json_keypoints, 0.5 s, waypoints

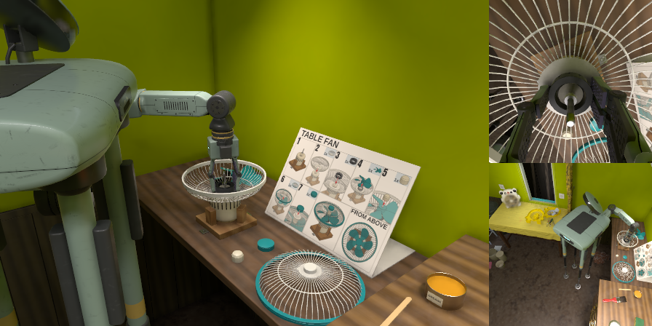R 459 -377 135, 0 0 -100, 12 -99 0, 56. Base. Camera -662 -309 664, 92 -11 -38, -12 -99 -2
{"arm": {"points": [458.5, -377.1, 255.2, 453.9, -339.0, 135.3, 463.4, -414.6, 135.1]}, "base": [0.0, 0.0, 0.000]}

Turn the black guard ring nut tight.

{"arm": {"points": [457.1, -376.4, 254.1, 486.8, -359.6, 134.2, 427.9, -392.3, 134.0]}, "base": [0.0, 0.1, 0.000]}
